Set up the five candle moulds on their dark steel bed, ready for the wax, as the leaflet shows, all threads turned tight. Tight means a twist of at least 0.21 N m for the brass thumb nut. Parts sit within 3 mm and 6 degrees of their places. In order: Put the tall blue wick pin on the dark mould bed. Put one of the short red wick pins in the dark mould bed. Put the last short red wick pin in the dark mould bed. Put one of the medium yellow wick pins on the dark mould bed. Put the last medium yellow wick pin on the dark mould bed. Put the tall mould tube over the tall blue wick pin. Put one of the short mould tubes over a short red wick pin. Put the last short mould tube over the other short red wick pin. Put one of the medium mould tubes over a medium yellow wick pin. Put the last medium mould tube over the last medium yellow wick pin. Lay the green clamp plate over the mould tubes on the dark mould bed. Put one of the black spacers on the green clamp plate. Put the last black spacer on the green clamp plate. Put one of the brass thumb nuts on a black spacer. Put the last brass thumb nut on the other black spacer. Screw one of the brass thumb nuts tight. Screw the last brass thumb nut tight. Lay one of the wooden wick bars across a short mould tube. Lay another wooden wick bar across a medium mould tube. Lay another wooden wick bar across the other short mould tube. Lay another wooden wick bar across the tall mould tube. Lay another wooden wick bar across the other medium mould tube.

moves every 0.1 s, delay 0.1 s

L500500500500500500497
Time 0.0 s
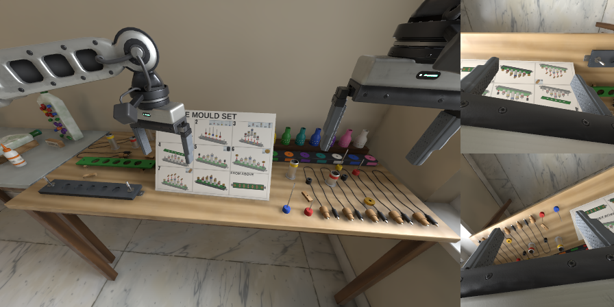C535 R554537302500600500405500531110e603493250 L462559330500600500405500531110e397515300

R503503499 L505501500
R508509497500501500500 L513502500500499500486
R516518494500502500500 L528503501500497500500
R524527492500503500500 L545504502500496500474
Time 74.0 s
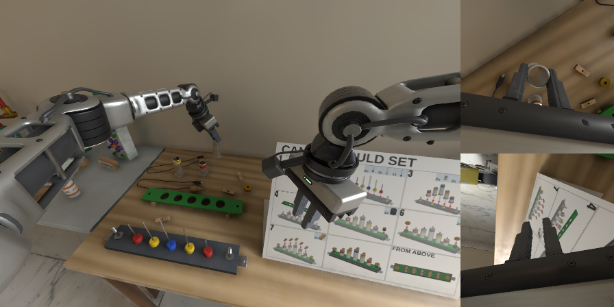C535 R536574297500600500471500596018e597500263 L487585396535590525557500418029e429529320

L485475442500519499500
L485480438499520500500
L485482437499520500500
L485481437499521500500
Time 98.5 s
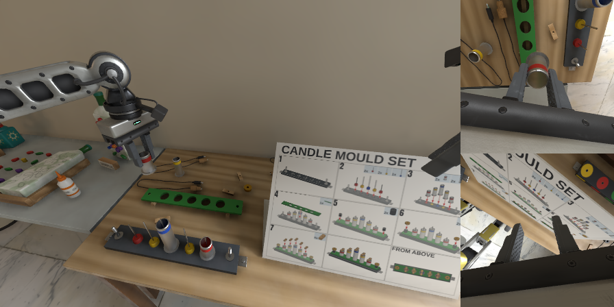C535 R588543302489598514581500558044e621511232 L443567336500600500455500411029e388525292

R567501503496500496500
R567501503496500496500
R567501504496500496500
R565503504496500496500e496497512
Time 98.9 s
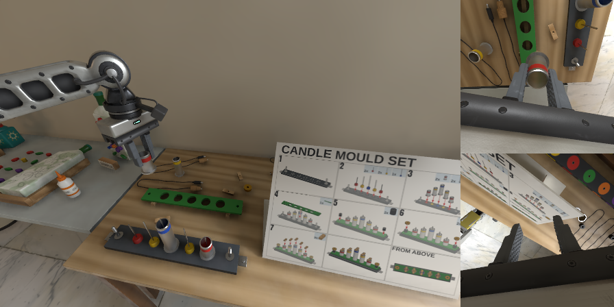C535 R618543303493599508581501559047e622514230 L443567336500600500455500411029e388525292

R563506504496500496500e493494516
R558512503496500496500e493499520
R550522503497500496500
R539531503498500496500
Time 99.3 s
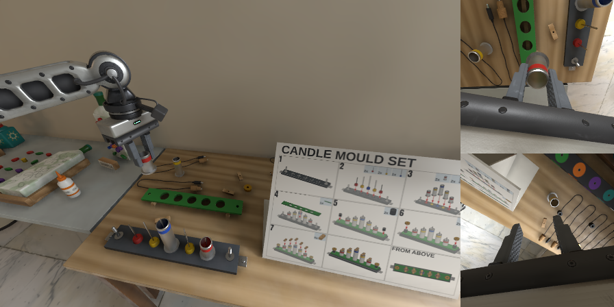C535 R644548303496600502581502559047e620513237 L443567336500600500455500411029e388525292

R527537503
R516539503499500498500
R509538502
R504537501
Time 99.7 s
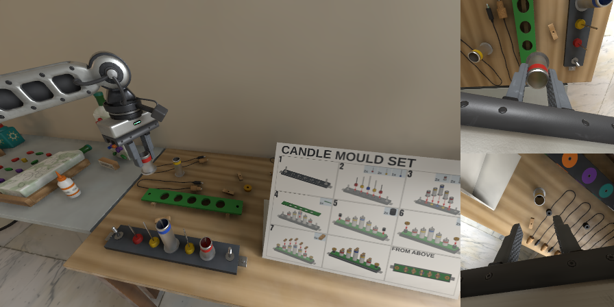C535 R654564304499600500581501559047e620519241 L443567336500600500455500411029e388525292

R501536500500500499500
R500535500
R500534500
R500531501
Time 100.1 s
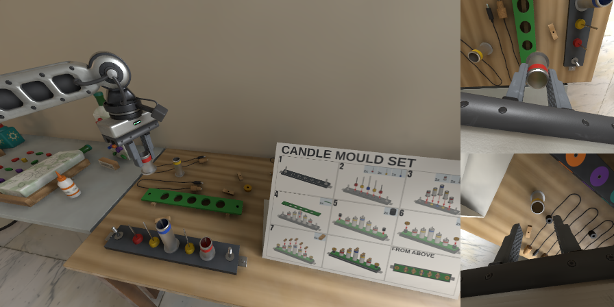C535 R655578304500600499581500559047e622526240 L443567336500600500455500411029e388525292

R500524500
R500515500
R500506500
hold
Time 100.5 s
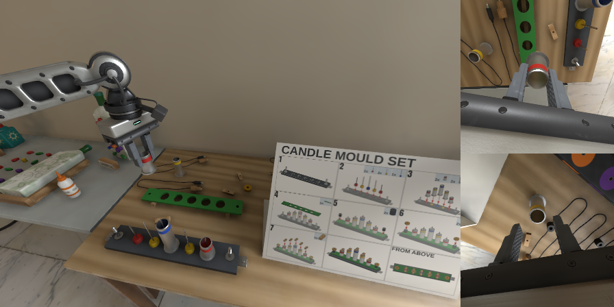C535 R655589304500600500581500559047e622530240 L443567336500600500455500411029e388525292

hold
R500509500
R500519500
R500526500
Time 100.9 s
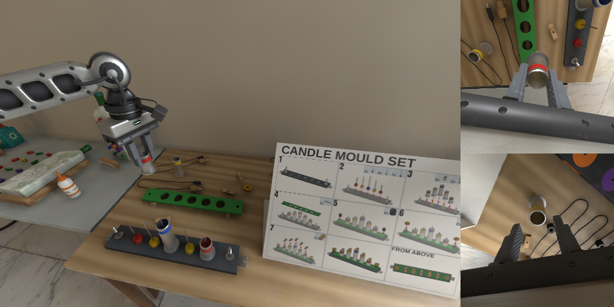C535 R655592304500600500581500559047e623531240 L443567336500600500455500411029e388525292

R500527500
R500521500
R500513500
R500506500
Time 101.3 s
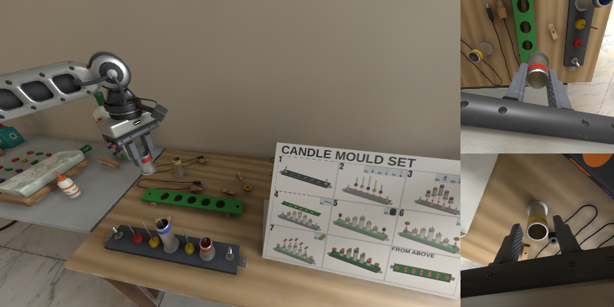C535 R655602304500600500581500559047e622535241 L443567336500600500455500411029e388525292

hold
hold
R500499500500500500460
R500499500500500500460
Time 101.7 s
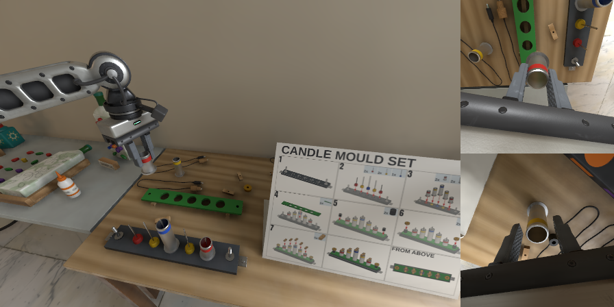C535 R655603304500600500581500559047e622536241 L443567336500600500455500411029e388525292

R500500500500500500460
R500500500500500500490
R500500500500500500490
R500500500500500500490
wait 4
R500491500 L494500506
R500480500 L486500514
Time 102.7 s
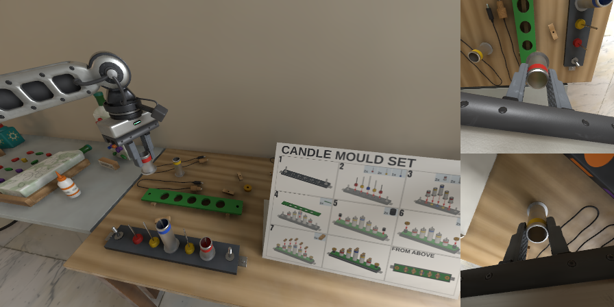C535 R655603304500600499581500559029e622536241 L443567336500600500455500411029e388525292

R500465500e500482496 L476500525
R500453500 L467500533
R500446500 L464500537
R500445500 L465500536e506495507
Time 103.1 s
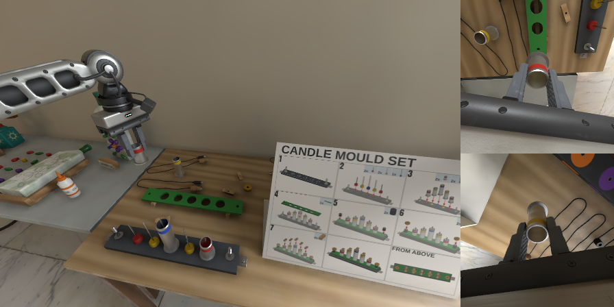C535 R655585304500600500581500559029e622529240 L431567348500600500455500410029e388525292

R500446500 L473500528
R499445500 L483499518
R499445500 L492499508
R498445500
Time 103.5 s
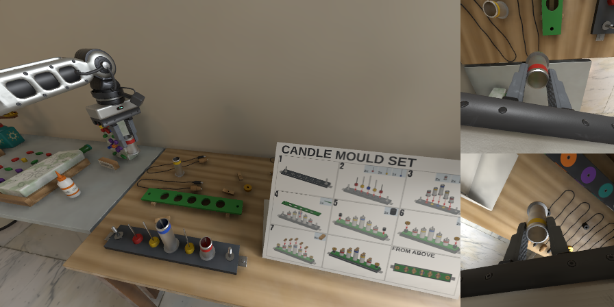C535 R655561304500600500581500559029e620520241 L421567359500600500455500411029e390524295

R490446499500498500500 L500500500
R480448498500497500500
R465457497500495500500 L500500500
R452467496500492500500e502483480
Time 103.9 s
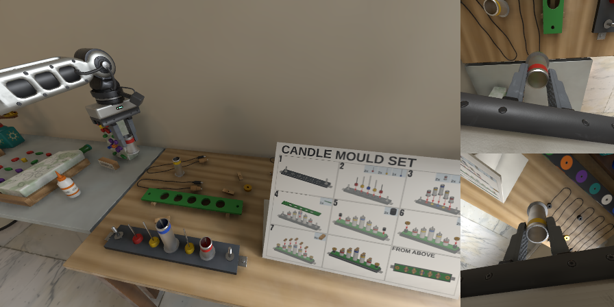C535 R648537303500600500579500562029e616509245 L421567359500600500455500411029e390524295

R443481495500490500500e503482474
R436493494500490500500e502483476
R433500494499490501500e499486482
R432501494499490502500
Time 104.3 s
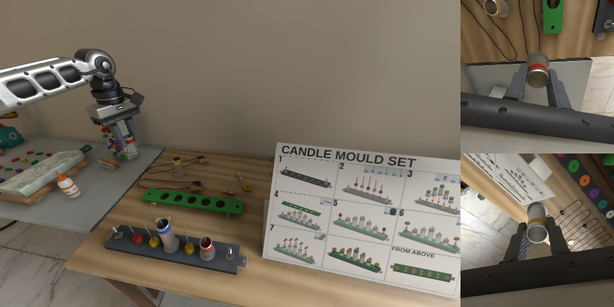C535 R622530301501600500569499573029e616502235 L421567359500600500455500411029e390524295

R432501494500489501500
R433502494500489501500
R433506494500490501500
R434513495500490501500e491491510
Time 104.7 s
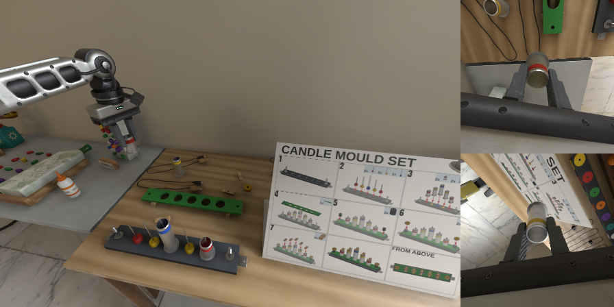C535 R593530299501600500556499583029e615498233 L421567359500600500455500411029e390524295

R442528495499491502500e493496512
R453543496499493502500e497504513
R470554498500495501500e503515513
R484556499
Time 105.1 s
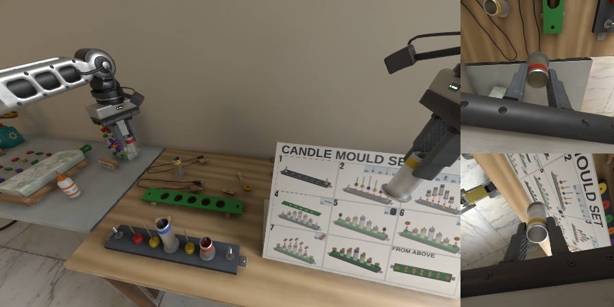C535 R570544297501600500545500589029e612496238 L421567359500600500455500411029e390524295

R494543499
R498527499
R499512500500500501500
R500504500
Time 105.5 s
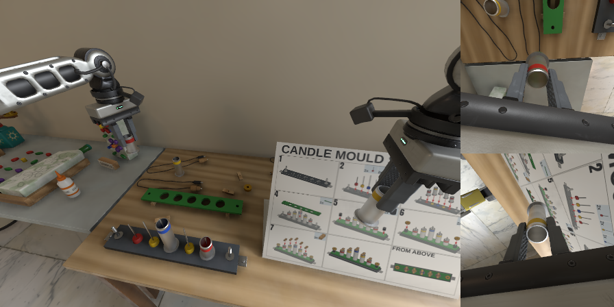C535 R568560297500600500544500590029e614503242 L421567359500600500455500411029e390524295

hold
hold
hold
B500500495
B500500485
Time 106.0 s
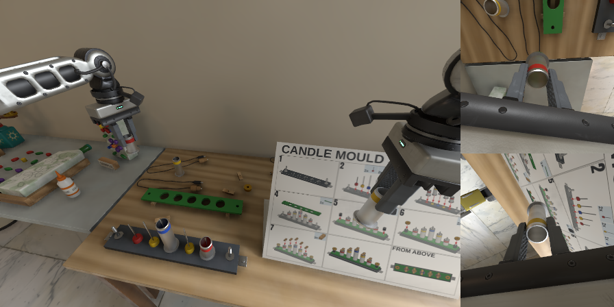C535 R568561297500600500544500590029e615504242 L421567359500600500455500411029e390524295

B500500475
L501500500 B500500465
B500500456
L501500501 B500500448
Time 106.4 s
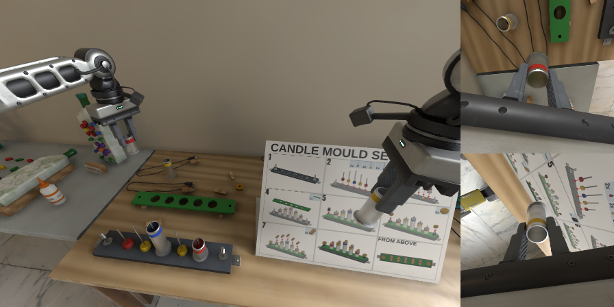C535 R568560297500600500544500590029e615504242 L421567359500600500455500411029e390524295

R501500499 B500500441
B500500434
B500500429
L501499500 B500500425
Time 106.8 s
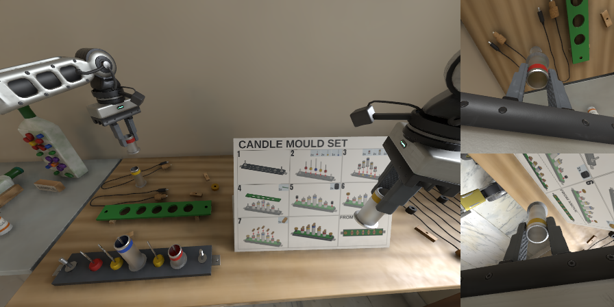C535 R568561297500600500544500590029e615504241 L421567360500600500455500411029e391524295

B500500423
B500500422
B500500422
B500500424
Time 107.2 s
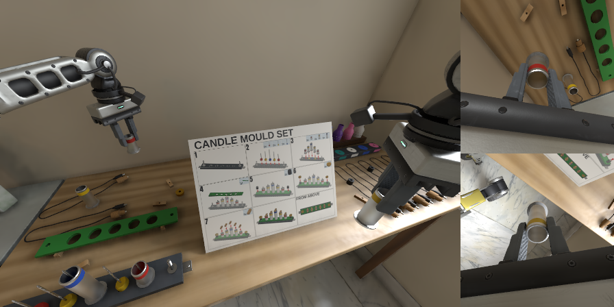C535 R568561297500600500544500590029e615504241 L422567360500600500455500411029e391524295

B500500427
B500500432
B500500437
B500500444
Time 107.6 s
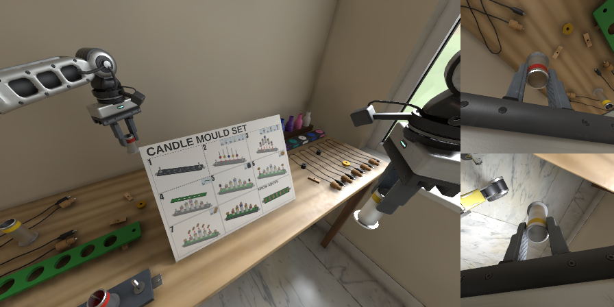C535 R568561297500600500544500590029e615504241 L422567360500600500455500411029e391524295

B500500452
L499500499 B500500461
B500500470
B500500479
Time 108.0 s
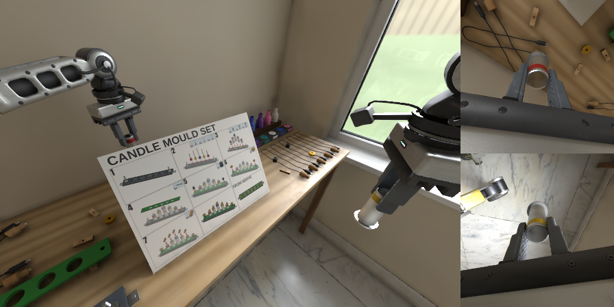C535 R568561297500600500544500590029e615504240 L422567360500600500455500411029e392524297

R499500501 L499500500 B500500489
L498500500 B496500498
B485500501
R499499499 B470500501
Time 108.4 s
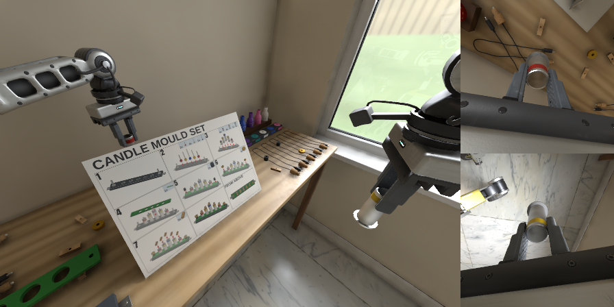C536 R568561297500600500544500590029e614504242 L421567359500600500455500411029e390524295

B457500501
L500499498 B448500501
B443500501
B443500501
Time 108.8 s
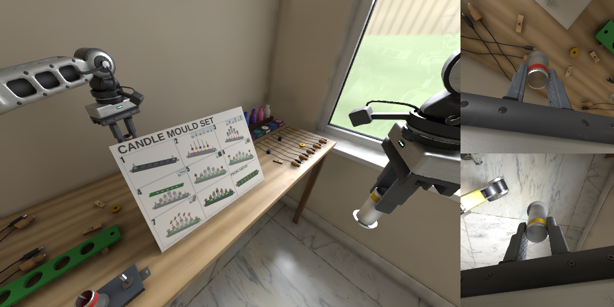C535 R568561297500600500544500590029e614504242 L421567359500600500455500411029e390524295

B447500501
B454500501
B466500500
B480500500
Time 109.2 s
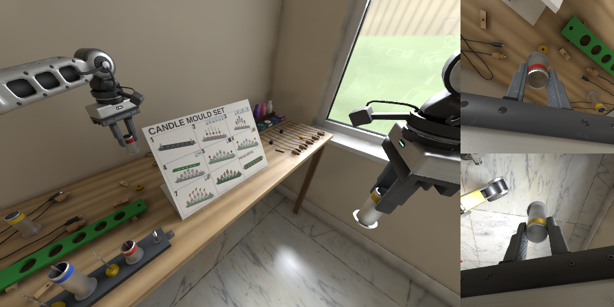C535 R568560297500600500544500590029e615504242 L421567359500600500455500411029e390524295

B493500501
B500500506
B502500515
B501500526
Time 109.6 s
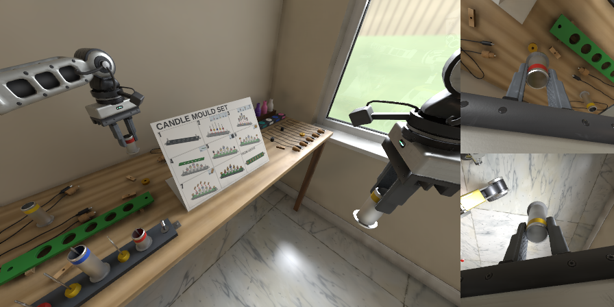C535 R568560297500600500544500590029e614504243 L421567359500600500455500411029e390524295

L499500499 B500500535
L498500499 B499500543
R499500500 B499500551
B500500558
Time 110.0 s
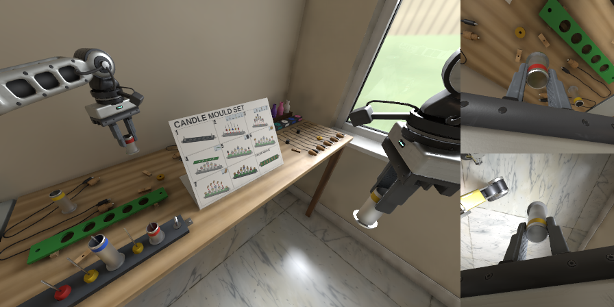C535 R568561297500600500544500590029e614504244 L421567359500600500455500411029e389524293

B500500565
R500500501500499500500 L500500500500499500500 B500500570
B500500574
B500500576
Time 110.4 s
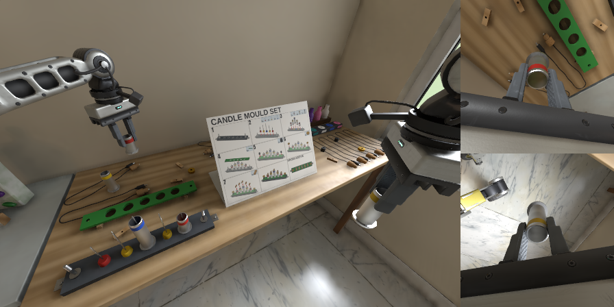C535 R568561297500600500544500590029e614504242 L421567359500600500456500410029e390524295

B500500578
B500500579
L499500499 B500500578
B500500576
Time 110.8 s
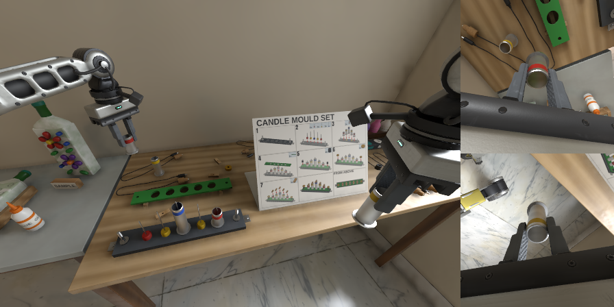C535 R568561297500600500544500590029e614504242 L421567359500600500456500410029e390524295

B500500574
B500500570
B500500564
L501500501 B500500557
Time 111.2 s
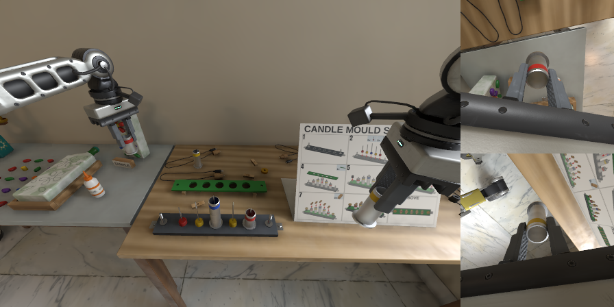C535 R568561297500600499544500590029e614504242 L420567359500600500456500410029e390524294

B500500550
L501500500 B500500543
R500499499 B500500534
B500500525
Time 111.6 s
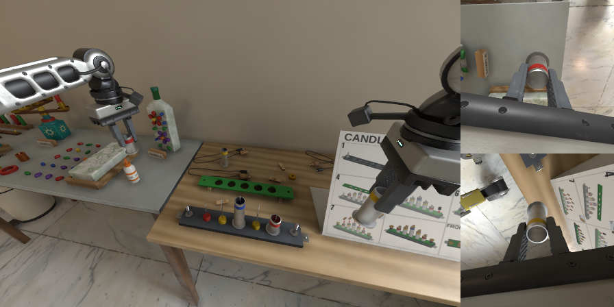C535 R568561297500600500544500590029e614504242 L421567359500600500456500410029e390524295

L501499500 B500500515
R501500500500501500500 L502499501500501500500
hold
hold
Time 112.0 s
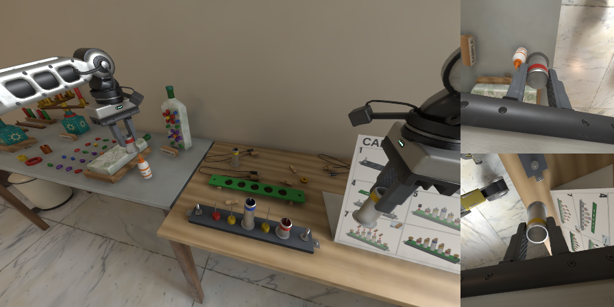C535 R568560297500600500544500590029e614504242 L421567359500600500456500410029e390524295

hold
hold
R493500503
R483501506500501500500
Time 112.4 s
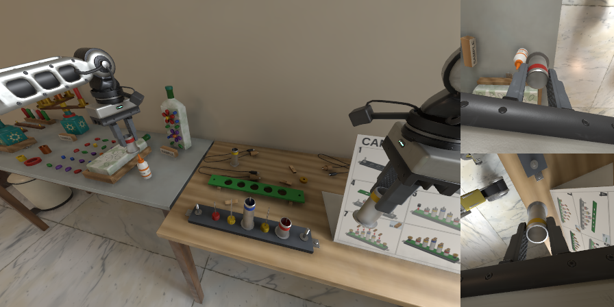C535 R567560297500600500544500590029e614504242 L421567359500600500455500411029e390524295

R470501512
R459502516500502500500
R453502518
R452502519501502500500e465491533
